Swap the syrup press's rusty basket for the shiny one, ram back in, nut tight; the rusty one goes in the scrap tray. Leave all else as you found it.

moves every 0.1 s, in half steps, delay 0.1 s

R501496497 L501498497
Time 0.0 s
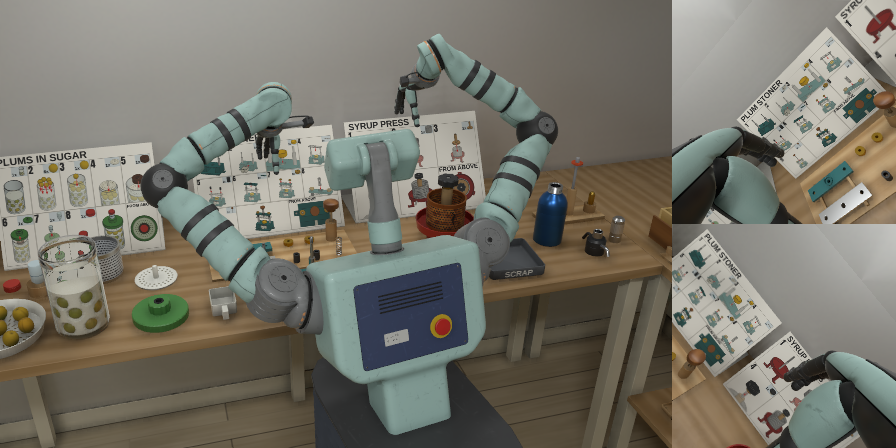C529 R545649666500600500463500593081t513490603i518589604m503590605e616645629 L463666634500600500537500407080t513510603i518411604m503410605e417649568

B500496496
B502485487
B503470476
B503458465
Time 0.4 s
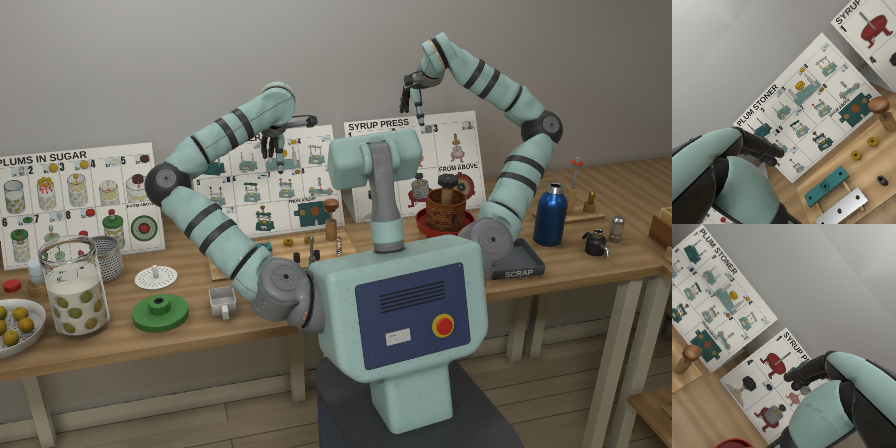C529 R554649668501600500466500594081t513490603i518589604m503590605e626645628 L471666639501600500534500406080t513510603i518411604m503410605e425649577

B504449457
B504443452
R497496495 B504442451
B503447455
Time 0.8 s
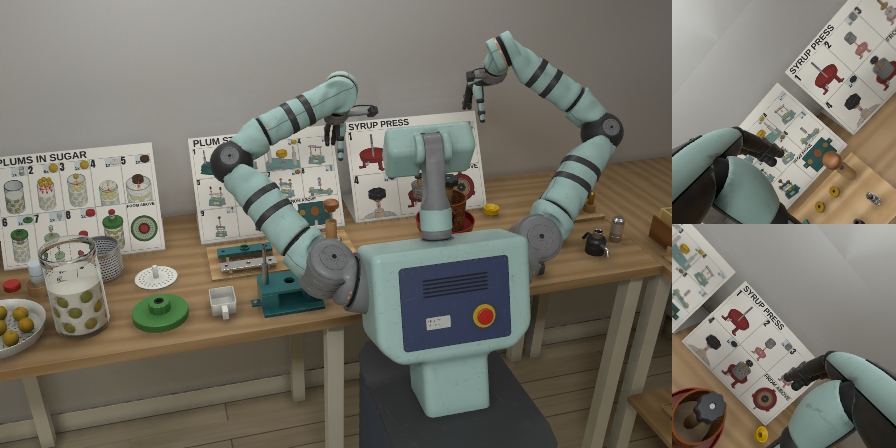C529 R599650675500600500480500598081t513490603i518589604m503590605e660645625 L512666658500600500520500402080t513510603i518411604m503410605e454649602

B503454462
L490496494 B503465471
B502480482
hold
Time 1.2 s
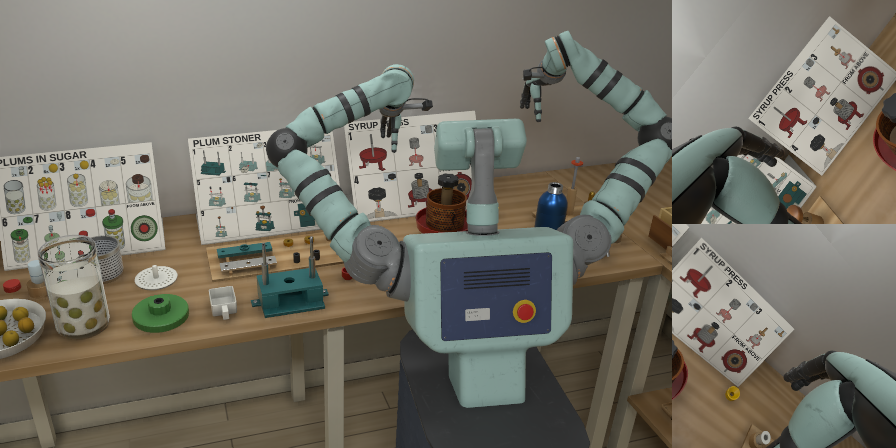C529 R627650675499600500489500599081t513490603i518589604m503590605e682644620 L538665666499600500511500401080t513510603i518411604m503410605e475650615

hold
hold
hold
hold
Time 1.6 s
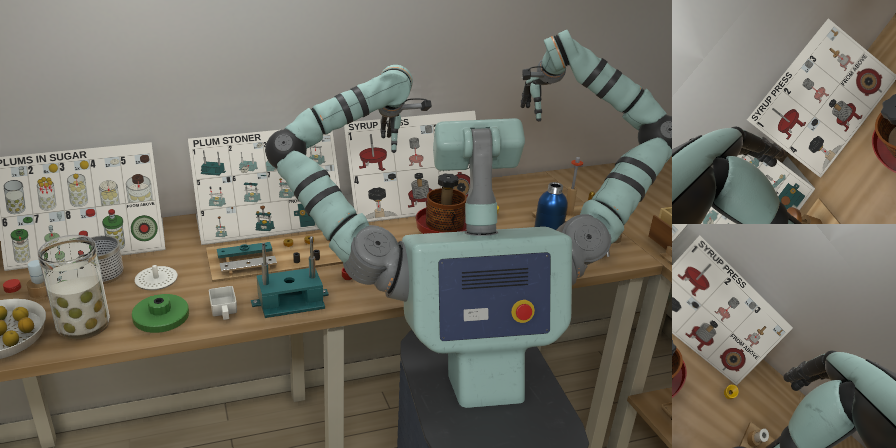C529 R624649675500600500489500599081t513490603i518589604m503590605e683645620 L536666666500600500511500401080t513510603i518411604m503410605e475649616

hold
hold
hold
hold
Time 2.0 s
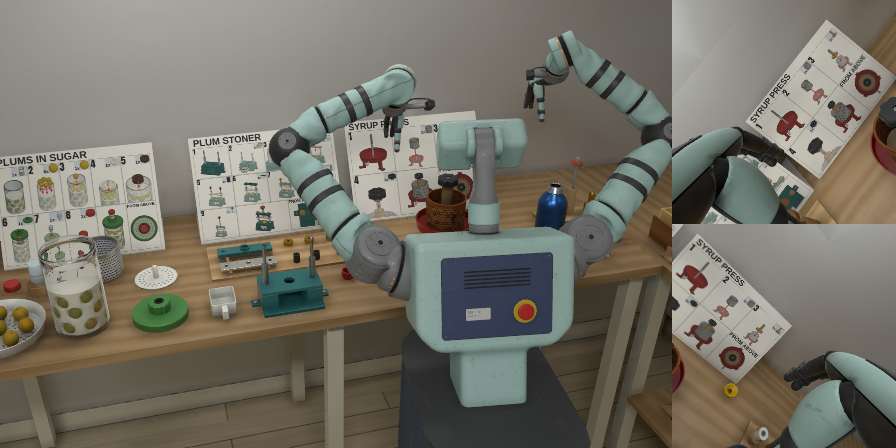C529 R625649675500600500489500599081t513490603i518589604m503590605e683645620 L537666666500600500511500401080t513510603i518411604m503410605e475649616

hold
R484510503500518500500t500504501i500496501m500496500 L485502492500506500500t500496501i500504501m500504500
R462524509500538500500t500510501i500490501m500490500 L465506483500512500500t500490501i500510501m500510500
R437538513500556500500t500511501i500489501m500488500 L441510475500516500500t500489501i500512501m500512500
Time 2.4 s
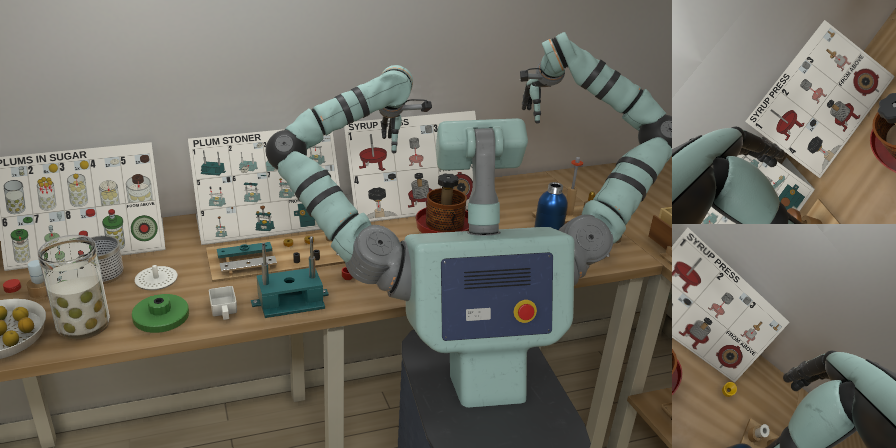C529 R621652676500600500503500600079t513494604i518584605m503586605e679643622 L533666665500600500506500400079t513506604i518416605m504414605e471652613

R423548515500570500500t500506500i500495500m500495500 L427512469500520500500t500487500i500512500m500512500
R417552518502578499500t500504500i500497500m500495500 L422516467500524500500t500489500i500511500m500512500
R417554520502580499500t500507500i500496500 L421516465500526500500i500505500m500508500
R417556520500582500500t500502500i500499500m500498500 L424514468500524500500t500492500i500505500m500504500
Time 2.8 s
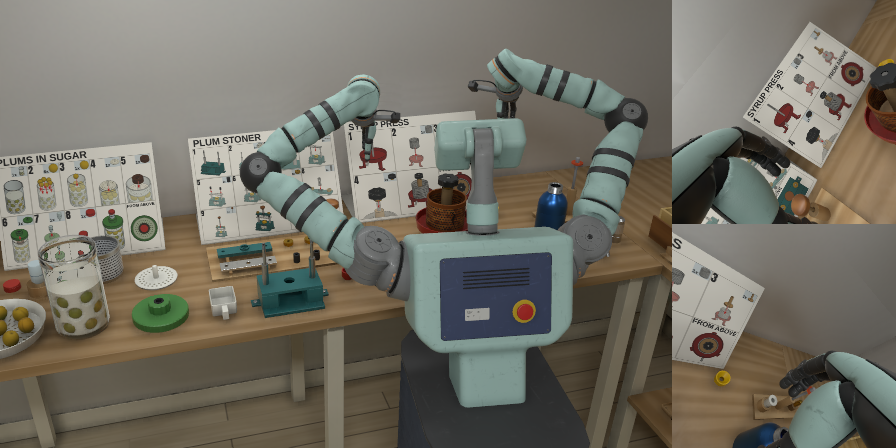C529 R604664681500600499558500582063t513502605i518577606m503577605e657636631 L516670658500600501489501401051t513493605i518429606m504429605e457661600

R418556520500580500500t500508500i500496500m500498500 L432512471498522501500t500498500i500501500m500502500
R421556520502580499500t500498500i500501500m500499500 L451508477498518501500t500497500i500502500
R425560519502578499500m500499500e355526521 L468504484500512500500t501487498i500509499m500506499
R438566514503564501500m500501500e380538518 L485500492t500499500i500502500m500502500
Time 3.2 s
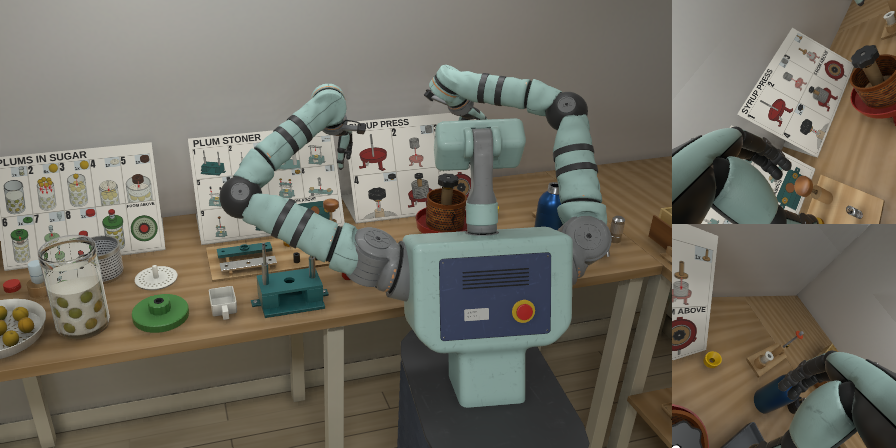C529 R585678686500600499595500532059t513504605i518576606m503576605e625637637 L504673653500600501475501403042t513487604i518433605m504431605e451666587

R454568511503546501500 L497498495t500493499i500505499m500503499
R477560507501526502500 Lt499505500i500498500m500500501
R494544501501510502500
R501522497
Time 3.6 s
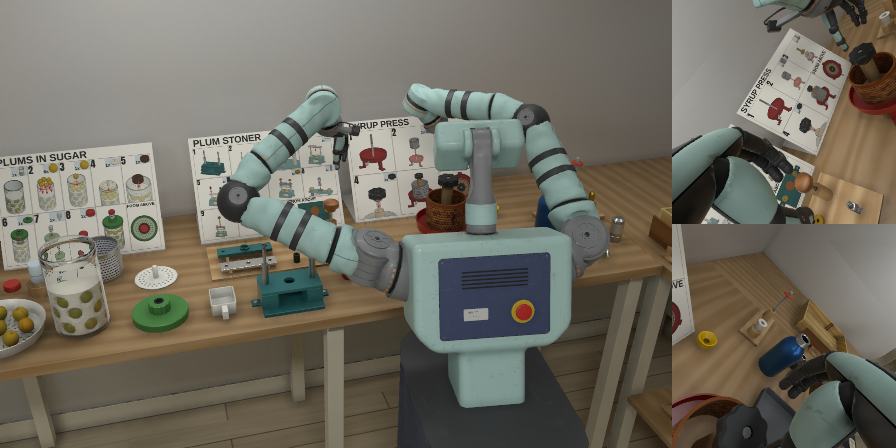C529 R578691688500600500600500509062t513502605i518577606m503577605e615645641 L504673653500600500475501403039t513486604i518435605m504433605e451667587

R503504496
Li500499500
hold
hold
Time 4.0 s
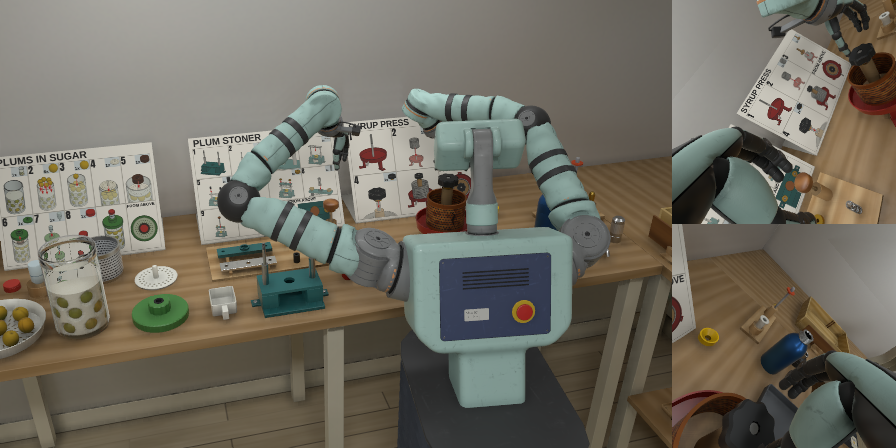C529 R578692687500600500600500509062t513502605i518577606m503577605e615646642 L504673652500600501475501403041t512488604i518434605m504433606e451667586

hold
R505496496 L505494497
R506494495
L505494497
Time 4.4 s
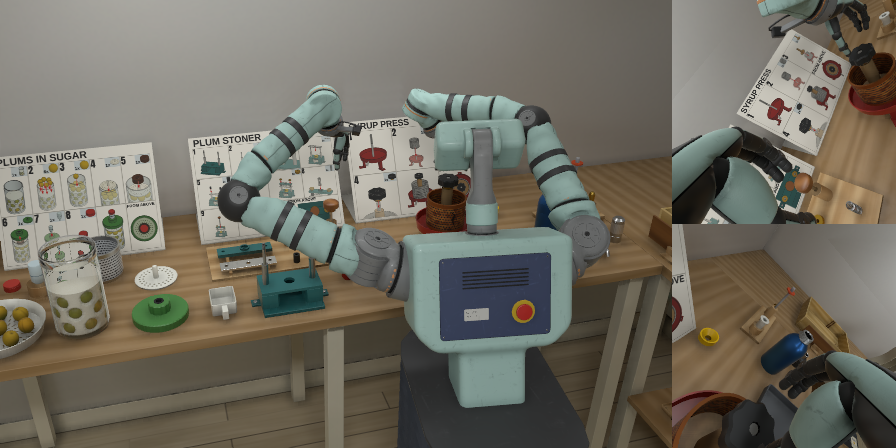C529 R579692687500600500600500510062t513502605i518577606m503577605e616646642 L504673653500600501475501403041t512488604i518433605m504433606e451667587

hold
hold
R499510498
R497522499
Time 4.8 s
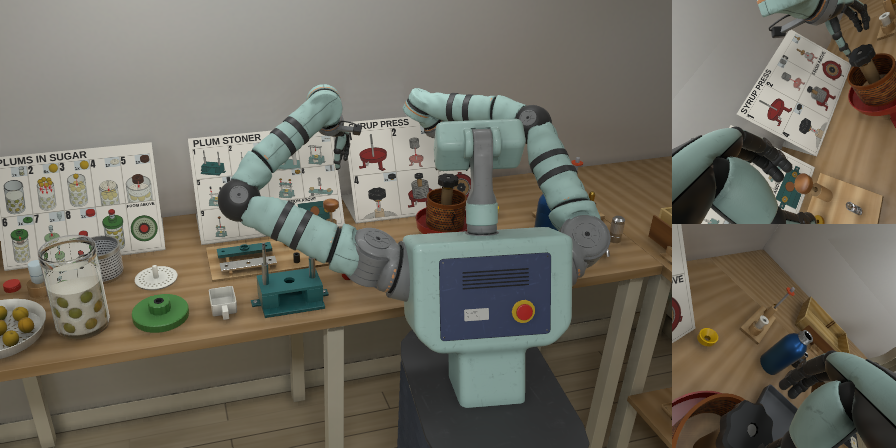C529 R578693687500600500600500510062t513502605i518577606m503577605e616646642 L504673652500600501475501403041t512488604i518433605m504433606e451666587

R496528497
R496528497t500502500i500498500m500497500
R496526497499500498500t500504500i500496500m500495500
R496522497t500504500m500495500
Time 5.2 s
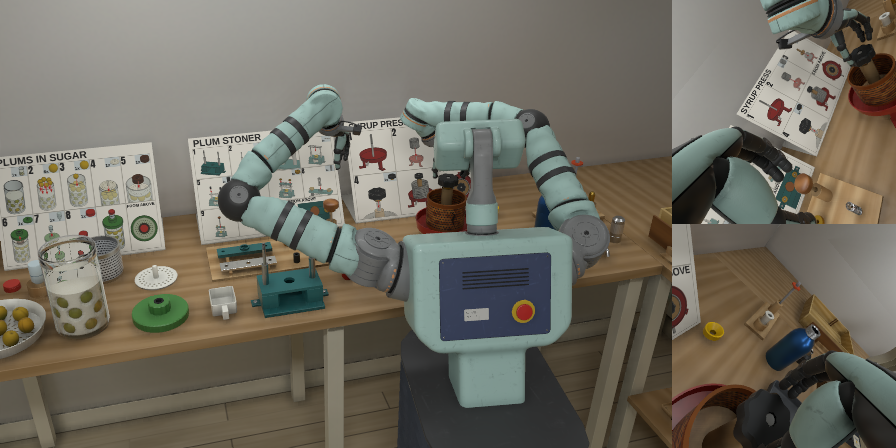C529 R577700687500600500600500510058t513504605i518575606m503575605e615650645 L504673653500600500475501403041t512488604i518433605m504433606e451667587

R499512498t500504500i500496500m500495500
Rt500504500i500496500m500495500
Rt500504500i500501500m500499500
Rt500504500m500501500
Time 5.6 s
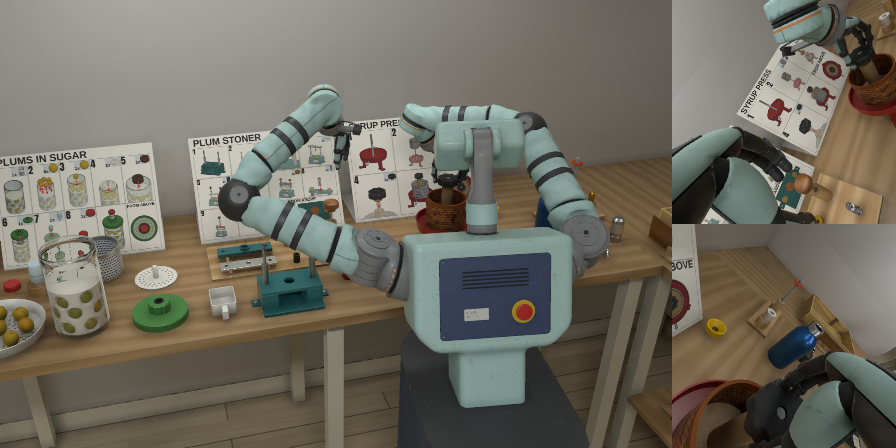C529 R577701687501600500600499510051t513508605i518572606m503571605e615651645 L504673653500600501475501403041t512488604i518433605m504433606e451667587

Rt500504500
R503498496501494502500t500509499i500493499m500495499
R504498498501462502500t501520497i500485499m500491499
R504498498500428500500t502529493i499479497m500488498
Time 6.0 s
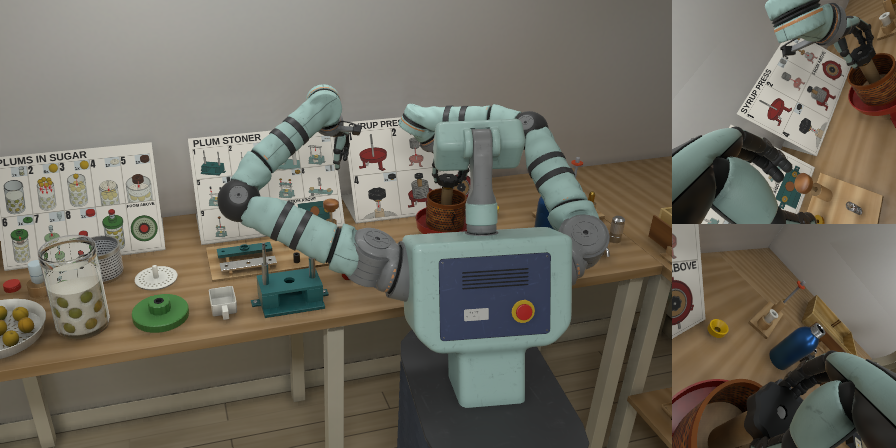C529 R576702687500600500598500522047t513511604i518571605m503571605e618650646 L504673653500600500475501403041t512488604i518433605m504433606e451667587

R504496498500412500500i499482498
R504496498500410500500t502531492i499481497m501487498
R504496498498410501500t501531492m501488498
R504498498498408501500
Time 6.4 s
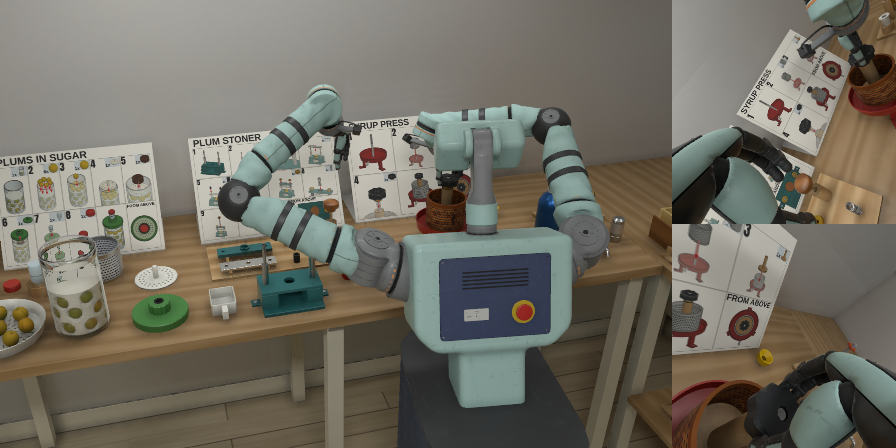C529 R576701687501600500562500579045t514511605i517569605m503569605e633649647 L504673652500600501475501403041t512488604i518433605m504433606e451667587

R504498498500408500500
R504498500500416500500t500523495i500486498m501491498
R505498506498448501500t500508499i500495500m500497500
R505498511t500499500i500501500m500501500
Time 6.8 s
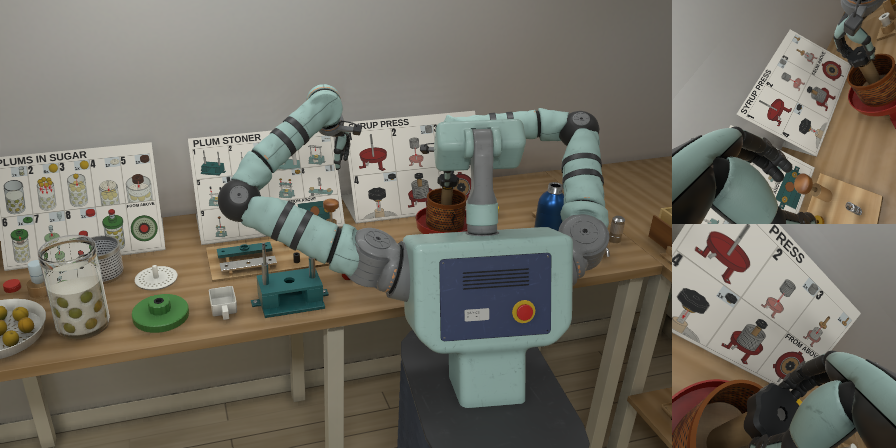C529 R577701687501600500509500600046t514509605i518568605m503568605e648652648 L504673652500600501475501403041t512488604i518433605m504433606e451667587

R506498513i500502500m500502500
R505498511t499501500i500504500m500504500
R505498511t499503500i500504500m500504500
R510498511t499500500i500506500m500506500
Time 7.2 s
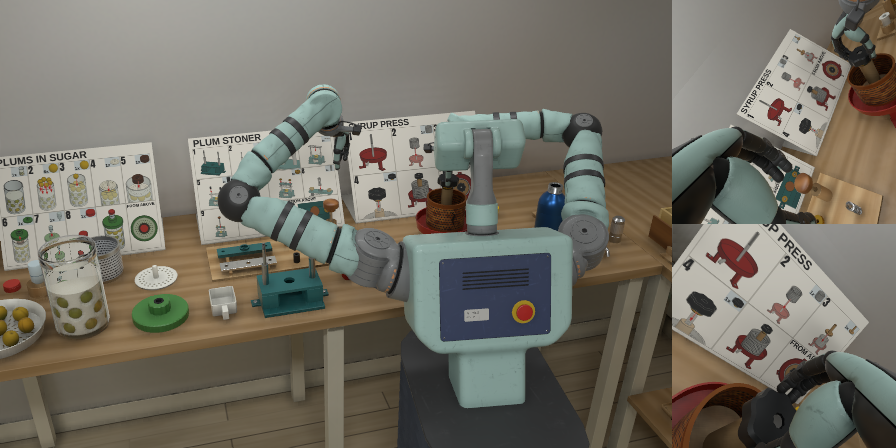C529 R577701689501600499508500600058t514501604i518571605m503571605e648653648 L504673652500600501475501403041t512488604i518433605m504433606e451667587

R528498517i500504500m500504500
R546498527t497505500i500502500m500502500
R539498543t496510501
R516498557t499513501
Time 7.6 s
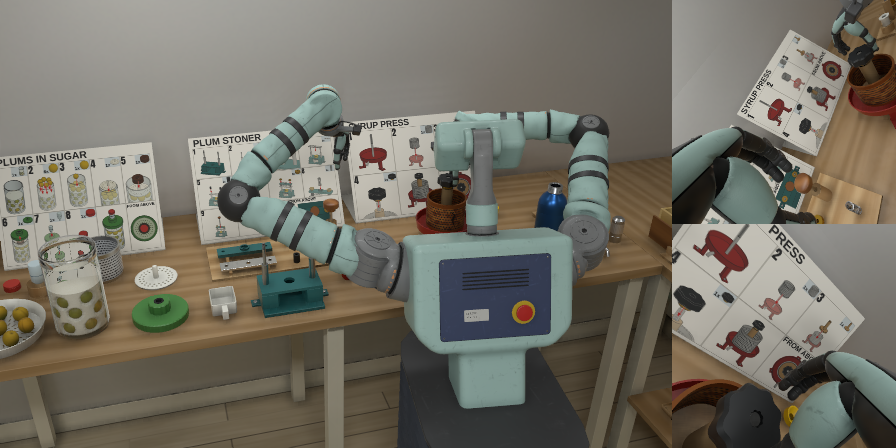C529 R584701694500600500508500600065t508497604i518575605m503575605e653654648 L505673652500600501475501403041t512488604i518433605m504433606e451667587

R483498553t504512501
R456498537t507511501
R444498507t509505500
R447496477t508500500
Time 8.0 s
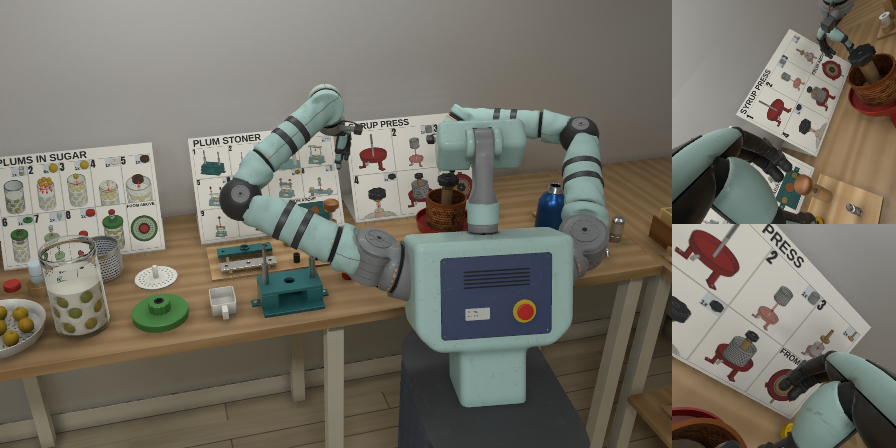C529 R576701703501600499508501600049t509513604i518575605m503575605e645656651 L504673653500600500475500403041t512488604i518433605m504433606e451667587

R467498454t507495500
R490498443t504491500
R521498447t499488500
R546498462t496488500 L505496497
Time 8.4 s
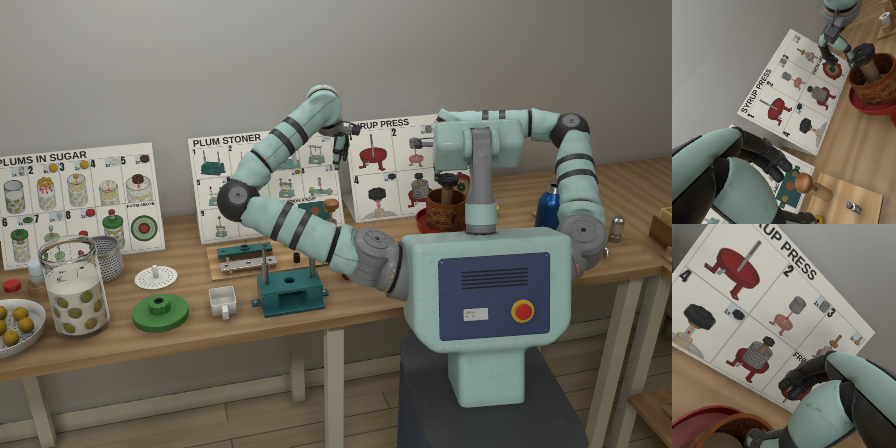C529 R573701693501600500508500600052t523510604i518575605m503575605e644653649 L504673652500600501475501403041t512488604i518433605m504433606e451667587

R559498489t494490500
R562498517500500500500t491497501
R543498543t490503501
R519500562t491510501
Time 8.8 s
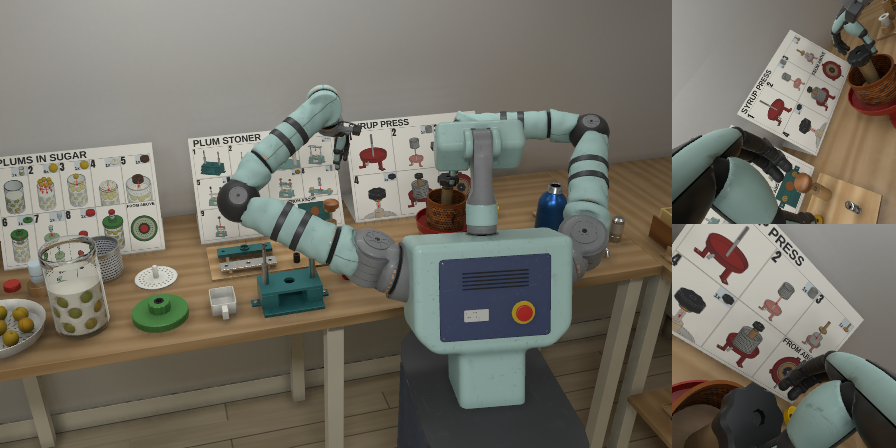C529 R583701694500600500508500600071t512492603i518575605m503575605e653654647 L505672652500600501475501403041t512488604i518433605m504433606e451667587

R484500559t496513501
R454500538t501513501
R443498506t505509501
R445496478t508504501e456506510
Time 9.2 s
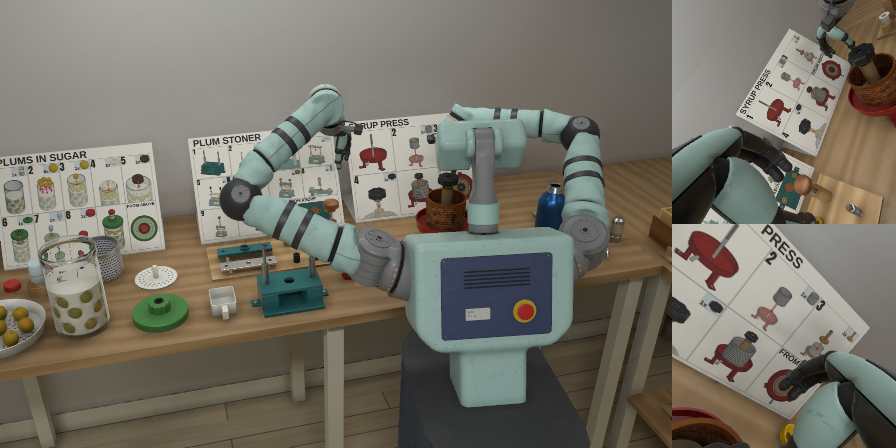C529 R577701703500600499508501600051t504511604i518575605m503575605e645655650 L504673653500600500475500403041t512488604i518433605m504433606e451667587

R464498453t509497501
R486500443t508490500
R501502460t503485500
Rt498485500
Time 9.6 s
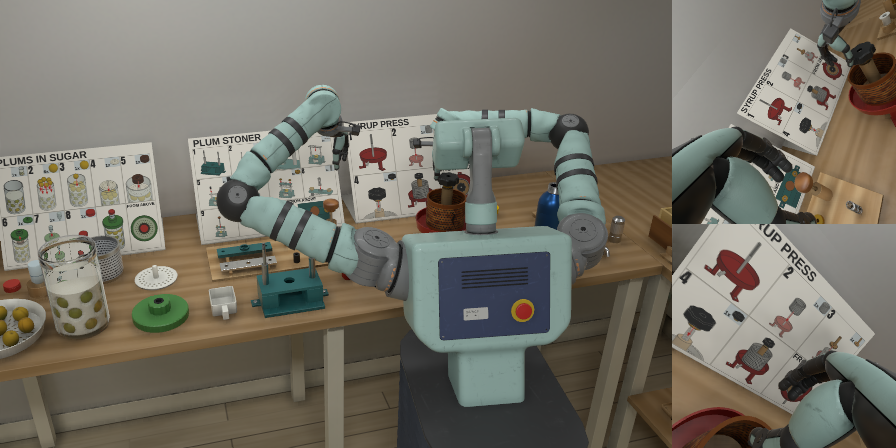C529 R571701694501600500508500600051t518511604i518575605m503575605e642654650 L504673652500600501475501403041t512488604i518433605m504433606e451666586

R505498497t496488499
Rt494490499
Rt493493499
hold
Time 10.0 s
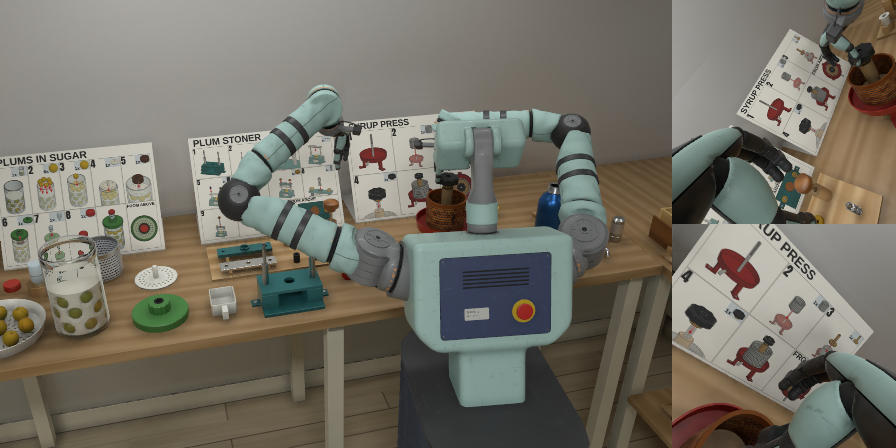C529 R571701694501600500508500600063t516500604i518575605m503575605e642654650 L504673653500600500475500403041t512488604i518433605m504433606e451666587

R508496494t494499500
R525496483t494501500
R546496476t494502500
R558496492t493505500
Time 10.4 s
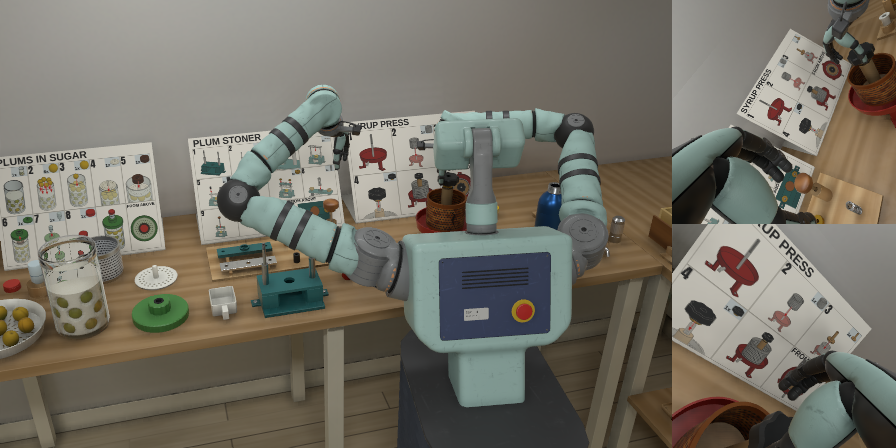C529 R575701691501600500508500600066t516497604i518575605m503575605e647653649 L504673652500600501475501403041t512488604i518433605m504433606e451666587

R559498516t492507500
R541498543t494510500
R514498557t498510500
R482498551t502509501
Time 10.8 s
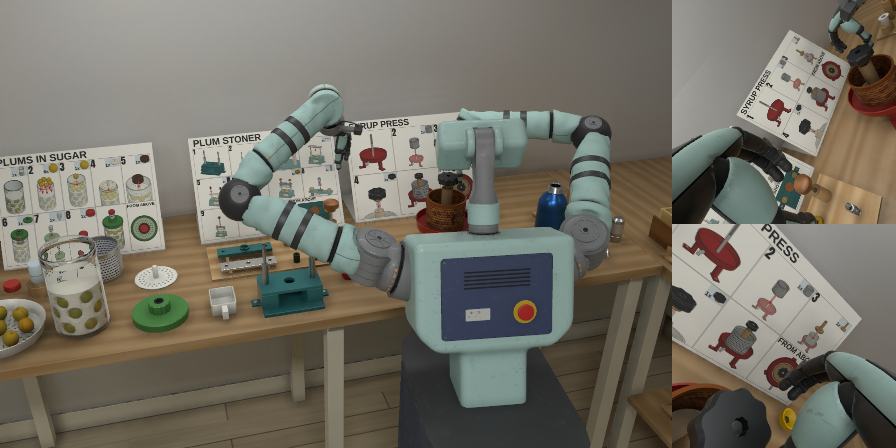C529 R584701698500600500508500600060t506502603i518575605m503575605e652655649 L505673653500600500475500403041t512488604i518433605m504433606e451666587

R458496532t505506501
R446496504t508504501
R446496480t509500501
R463498456t509494501
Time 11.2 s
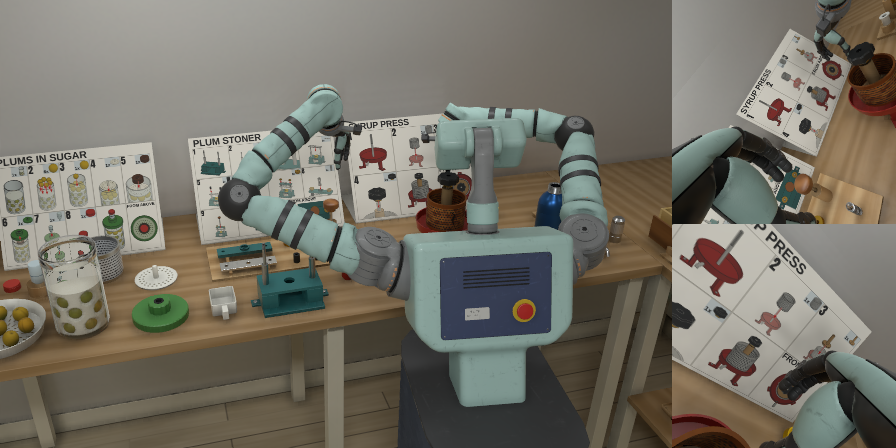C529 R574700702501600499508501600047t509515604i518575605m503575605e642655651 L504673653500600500475500403041t512488604i518433605m504433606e451666587

R489500441t507489501
R522498445t501487500
R548496461t497487499
R561498488t494490499
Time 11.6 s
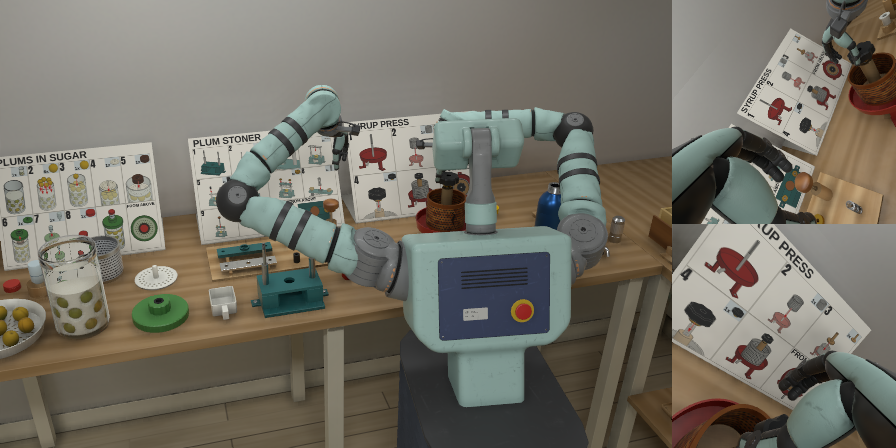C529 R575700691501600500508499600061t524501604i518575605m503575605e647652648 L504673652500600501475501403041t512488604i518433605m504433606e451666587

R561498515t491497500
R542498542t490504501
R515498559t491510501
R481498556t497512501
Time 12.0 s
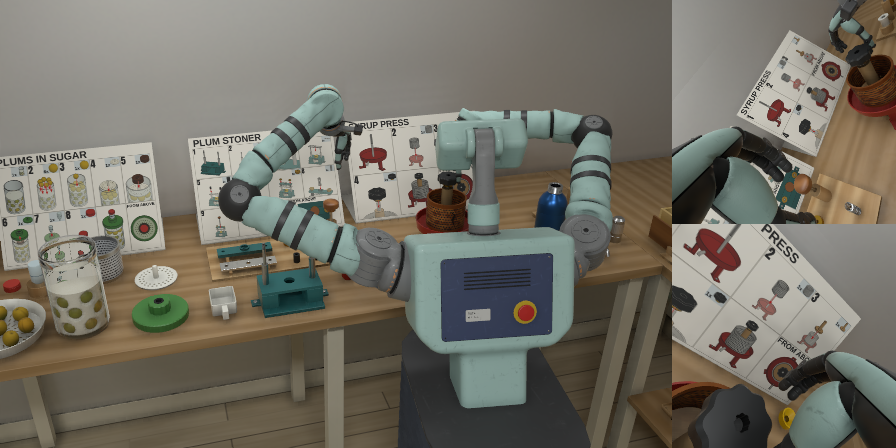C529 R584700698500600500508500600067t507495603i518575605m503575605e653654648 L505673652500600501475501403041t512488604i518433605m504433606e451666587

R456498537t502511501
R444498505t507508501
R444496476t509503500
R463498451t509496500
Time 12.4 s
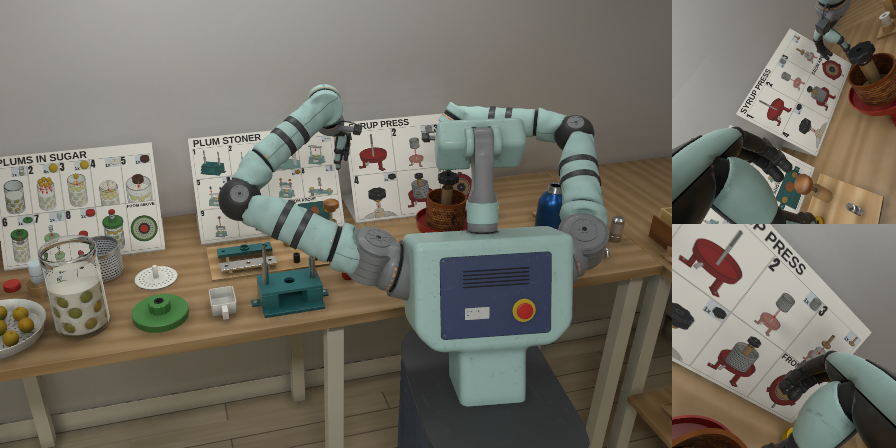C529 R574700702501600499508501600047t508516604i518575605m503575605e642654650 L504673653500600500475500403041t512488604i518433605m504433606e451666587

R488498439t508490500
R522498445t501486500
R549498459t498489500
R561498488t495492500e551510495
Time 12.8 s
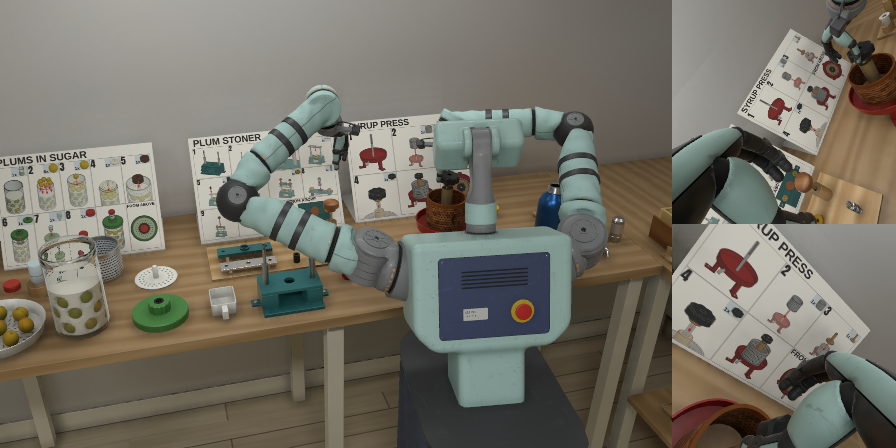C529 R576700690501600500508500600061t521501604i518575605m503575605e647652648 L504673652500600501475501403041t512488604i518433605m504433606e451666587

R560498518t494498500
R541500544t493503500
R521500557t495506500
R514498542t500507501
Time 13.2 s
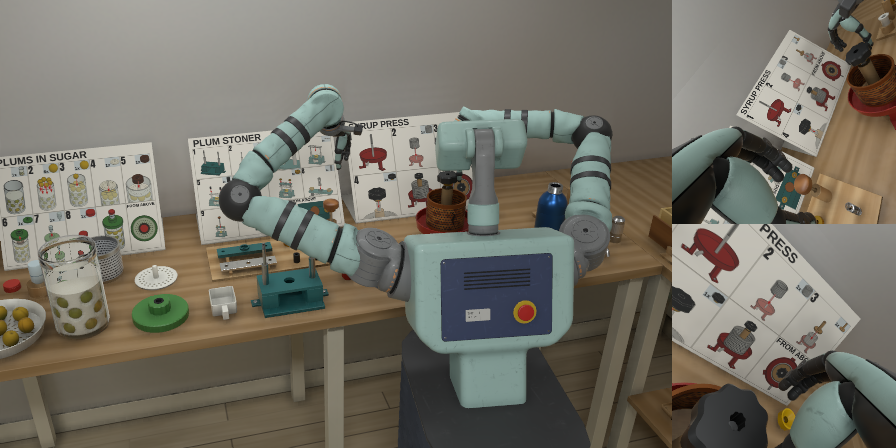C529 R585700698500600499508501600063t510500604i518575605m503575605e653655648 L505673653500600500475500403041t512488604i518433605m504433606e451667587

R517496512t501505501
R513496463t502503501
R496496428t502503500i500497500m501497500
R461494434t502504500i500495500m501495500
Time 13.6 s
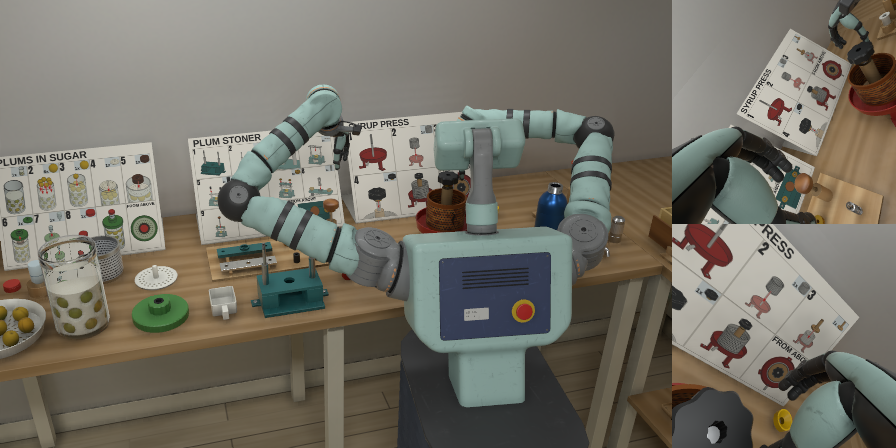C529 R586700693500600500508499600058t512504605i518575605m503575605e656654647 L504673652500600501475501403041t512488604i518433605m504433606e451666587

R434496456t501504500i500495500
R451498477t500505500i500495500m500495500
Rt501500500i500495500m500495500
Ri500495500m499500500
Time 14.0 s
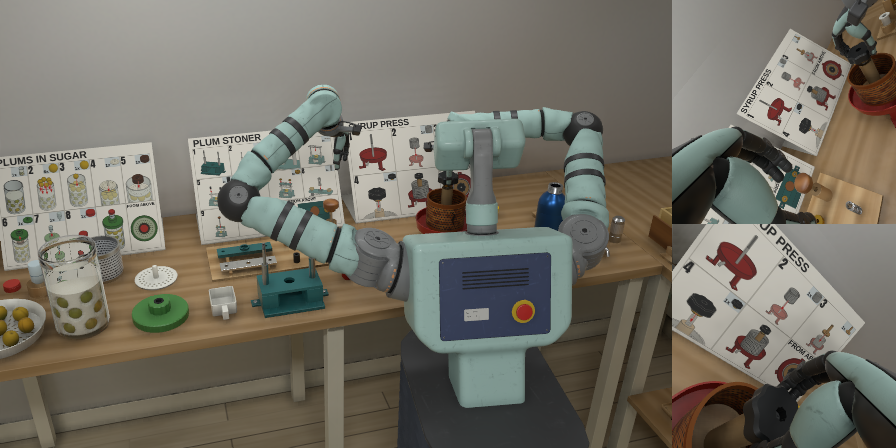C529 R576700687501600500508500600049t512507604i518569605m504570605e648651647 L504673653500600500475500403041t512488604i518433605m504433606e451666587

Rt501505500i500498500m500499500
Rt501515499i500493499m500497499
Rt501521497i499488498m500493498
Rt501521497i499486498
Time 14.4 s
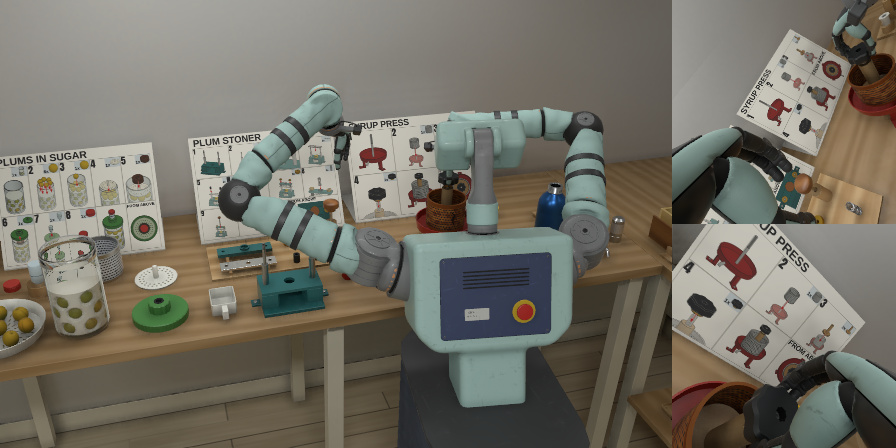C529 R577700687501600500508500600047t513509604i518569605m503569605e648651647 L504673652500600501475501403041t512488604i518433605m504433606e451666587

Rt501521497i499484498m500491499
hold
hold
R501492497500494500500
R501488497500484500500
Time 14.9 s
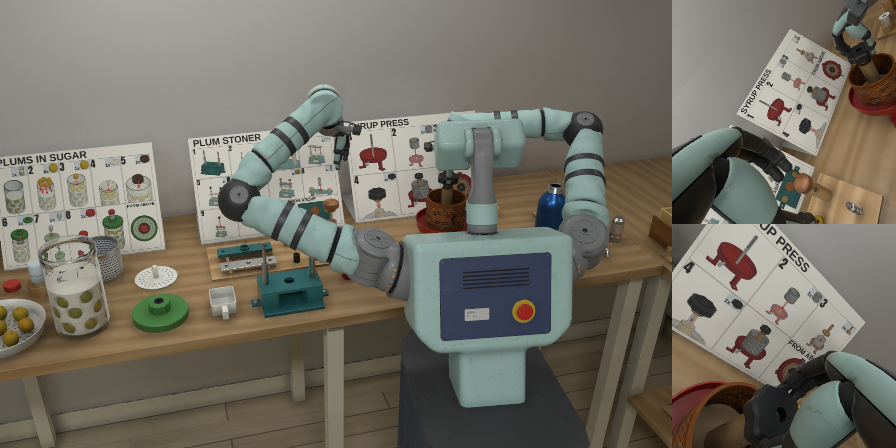C529 R577700687501600500508500600046t513509605i518568605m503568605e649652647 L504673653500600500475501403041t512488604i518433605m504433606e451666587

R501490497500458500500
R504494498498432501500
R504496498499422503500
R504494498501426502500
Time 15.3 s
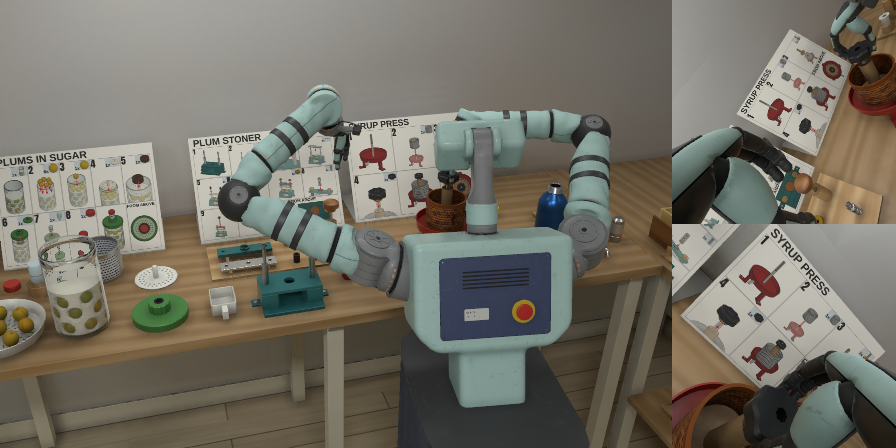C529 R577699687501600499470501595046t512509605i518568605m503568605e658657648 L504673652500600501475501403041t512488604i518433605m504433606e451666587

R502482499501450502500
R501470497500474500500
R501466497500484500500
R501470497498488501500
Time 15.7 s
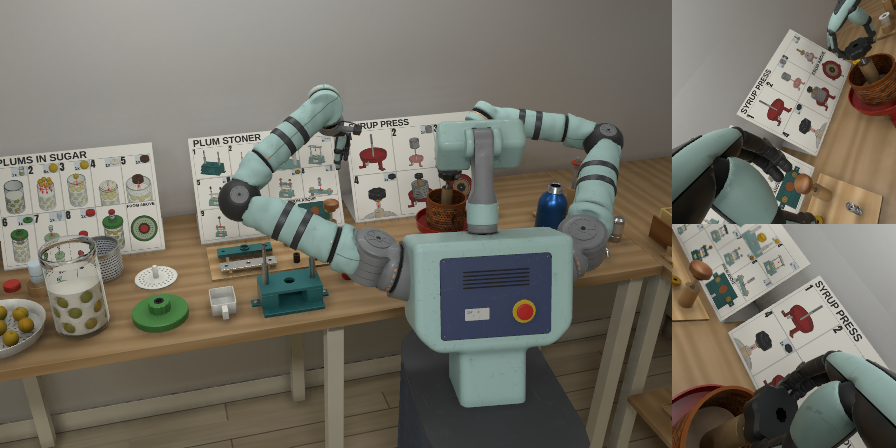C529 R577695687501600500440500580046t512509605i518568605m503568605e662658647 L504673653500600500475501403041t512488604i518433605m504433606e451666587

R502480499498492501500
hold
hold
hold
